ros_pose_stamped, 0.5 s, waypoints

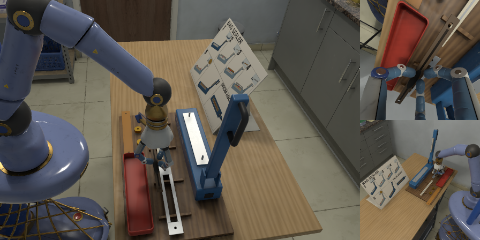R 473 50 89, 4 -9 -99, 92 38 0, 19, tips 0 -19 133, 14 9 132, -14 9 132. Base. Camera 619 -518 818, -11 72 -68, 97 21 7
pose: {position: {x: 0.4728, y: 0.0504, z: 0.0887}, orientation: {x: 0.556, y: 0.830, z: -0.028, w: 0.043}}
gripper: {position: 0.0186}
thumb: {thumb_x: 0.0000, thumb_y: -0.0187, thumb_z: 0.1325}
index: {index_x: 0.0139, index_y: 0.0090, index_z: 0.1316}
middle: {middle_x: -0.0140, middle_y: 0.0090, middle_z: 0.1316}
base: {forward: 0.0000, left: 0.0000, turn_left: 0.000}

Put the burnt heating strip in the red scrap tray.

pose: {position: {x: 0.4314, y: -0.0123, z: 0.0697}, orientation: {x: 0.554, y: 0.830, z: -0.040, w: 0.058}}
gripper: {position: 0.0148}
thumb: {thumb_x: 0.0000, thumb_y: -0.0159, thumb_z: 0.1308}
index: {index_x: 0.0133, index_y: 0.0076, index_z: 0.1308}
middle: {middle_x: -0.0133, middle_y: 0.0076, middle_z: 0.1308}
base: {forward: 0.0001, left: 0.0000, turn_left: 0.000}
